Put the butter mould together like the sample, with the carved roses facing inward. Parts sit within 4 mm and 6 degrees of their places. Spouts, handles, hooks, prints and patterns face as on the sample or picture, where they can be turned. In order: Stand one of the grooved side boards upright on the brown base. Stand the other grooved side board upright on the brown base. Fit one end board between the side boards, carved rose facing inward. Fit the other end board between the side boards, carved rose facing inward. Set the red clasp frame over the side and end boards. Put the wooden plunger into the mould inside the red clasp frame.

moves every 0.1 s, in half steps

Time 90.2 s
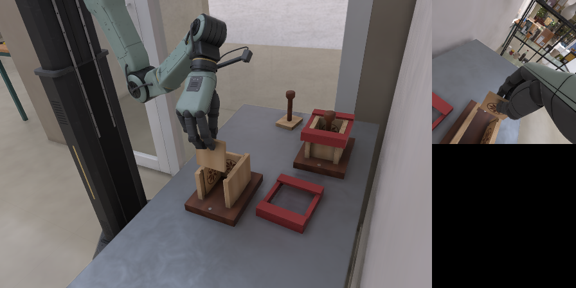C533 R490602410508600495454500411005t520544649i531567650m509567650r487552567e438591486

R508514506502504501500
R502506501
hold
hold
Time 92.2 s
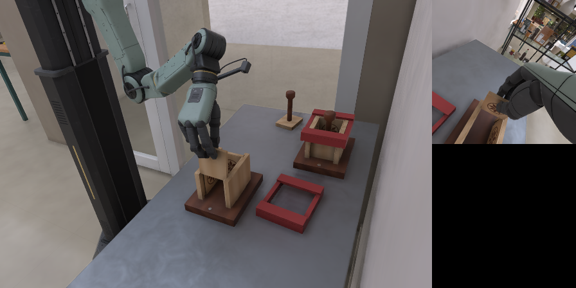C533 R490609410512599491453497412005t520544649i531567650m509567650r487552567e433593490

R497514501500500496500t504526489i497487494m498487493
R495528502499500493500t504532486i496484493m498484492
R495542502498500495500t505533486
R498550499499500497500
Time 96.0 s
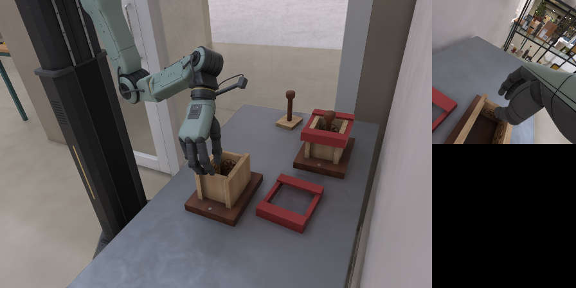C533 R490620410516598490453498412029t520532649i530580650m508580650r487548579e428595494

Rt499472502i500526499m500518501r499501513
Rt499448494i499555489m499548494r497520541
Rt500437479i497558481m498560484r496571552
Rt499454477i497545478m497548481r497602526
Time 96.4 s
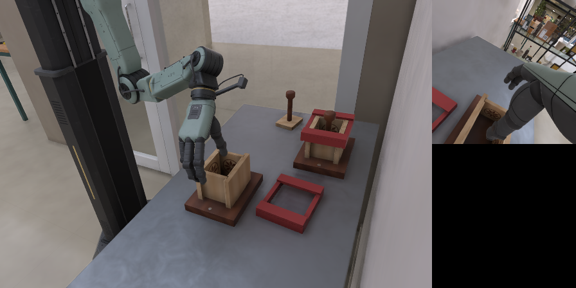C533 R490620410516598490453498412115t519481644i530633641m507627644r484573625e428595494

Rm498524486r500580499
Rt501493493m499513491r502533490
Rt501498496m500507494r501512493
hold
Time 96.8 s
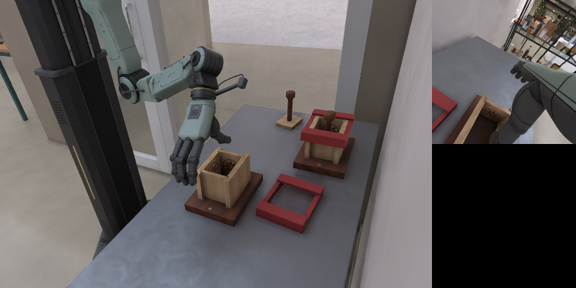C533 R490620410516598490453498412115t519457627i528655627m505654628r484651626e428595494

R502500501
R512502498500494500500
R524502495502486501500t501502502i500497503m500498503r500498502
R538502492502478501500t501506505i500493506m500495506r500494506
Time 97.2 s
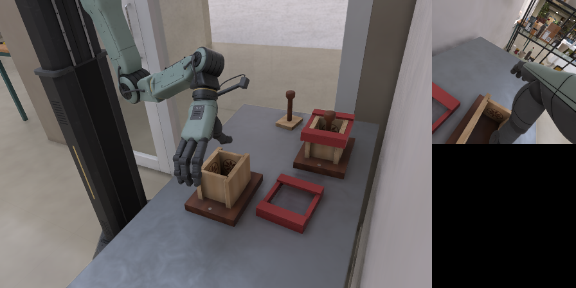C533 R493620410516598491458499409115t519458627i528655627m505655627r484656623e428595493

R550504490501472503500t501509509i500491508m500491508r500491508
R556506491501466503500t500511509i500490509m500490509r500490509
R560506490502464501500t500511508i500490508m500489508r500489509
R561504488502464501500i500495504m500495504r500495504
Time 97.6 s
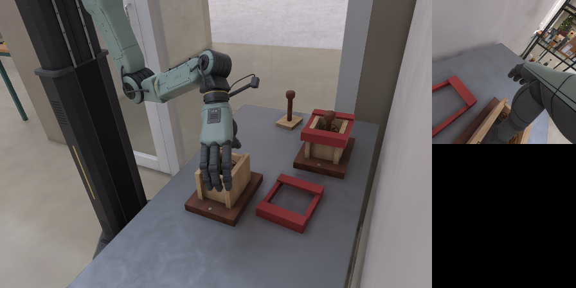C533 R505621408516599497481500402115t519470637i528642638m505644638r484644634e433593490

R558506490502464501500t500503502i500499500m499500500r500496503
R558506490502464501500t500499499i500496502m500499500
R558508490502462501500t500492496i500498502m500498502
R556510491500462500500t500496498m500497503
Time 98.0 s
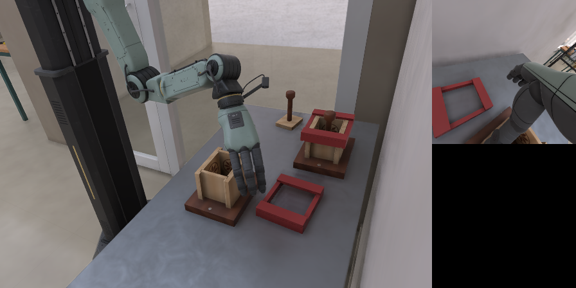C533 R518623406514599503509501400115t519471638i527638641m505641640r484640637e438591485

R552514494500464500500t500502501m500498502
R547518496500464500500t500509504i500495502m500498500
R544520499500464500500t501519507i499489504m500494501
R539526501498464499500t500501500i500501499m500501500
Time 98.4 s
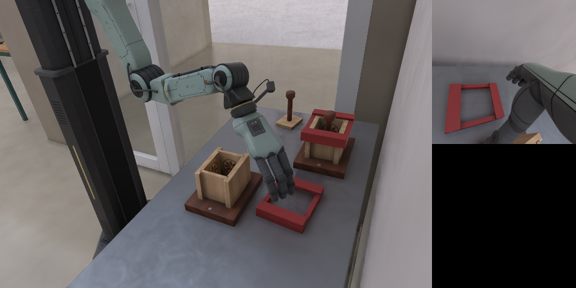C533 R528627405511599507537502407115t520479642i527633643m505637642r484640637e442589481

R534530501498464499500t500495498m500502500
R528532505498464499500
R527534507498464499500
R527536507498464499500
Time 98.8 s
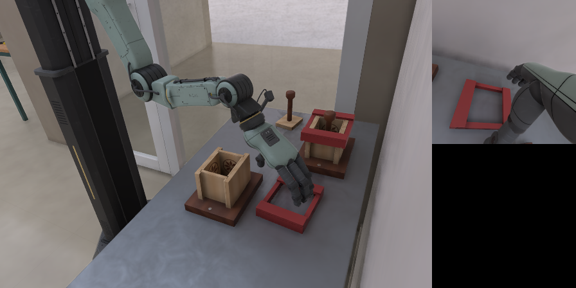C533 R535634406509599508561501421115t520474640i527638641m505639642r484640637e444587478

R526536506498464499500
R523534507498466499500
R518530508498470499500
R513522505498478499500
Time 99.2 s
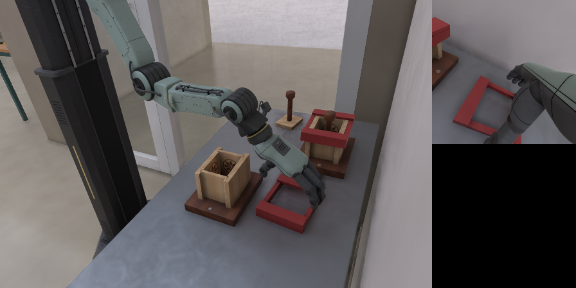C533 R541641408506599509579500439115t520474640i527638641m505639642r484640637e446585475

R507514503498486499500
R504506502
R502502501
hold
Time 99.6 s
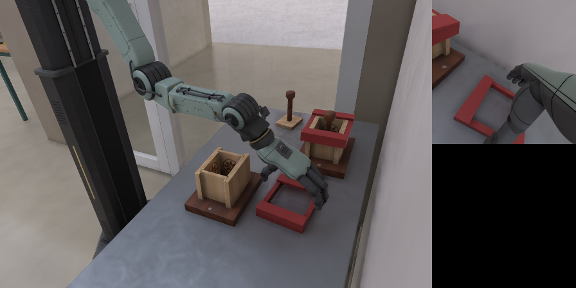C533 R542643408506599508583500444115t520474640i527638641m505639642r484640637e447584474

hold
R500512500
R500524500
R500532500
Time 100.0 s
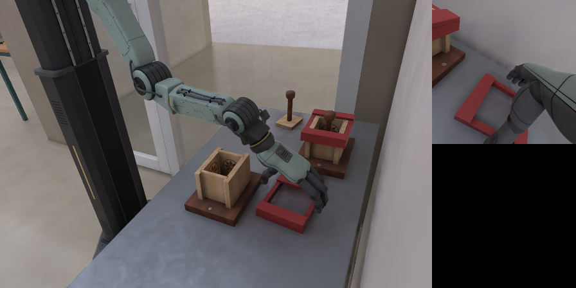C533 R542646408506599508583500444115t520474640i527638641m505639642r484640637e447584474

R500534500
R497530501
R497522501t500501501i500500501m500498501r500498501
R500512500t500505503i500496503m500495504r500495504
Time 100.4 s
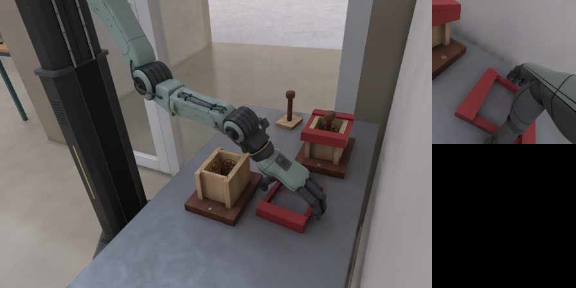C533 R542652408506599509583500444115t520474640i527639641m505639642r484639637e447584473

R500506500t500508505i500492505m500492505r500492506
Rt500510506i500490506m500490506r500490506
Rt500508505i500490506m500489505r500489504
R500500500t500503502i500498502m500495503r500494502
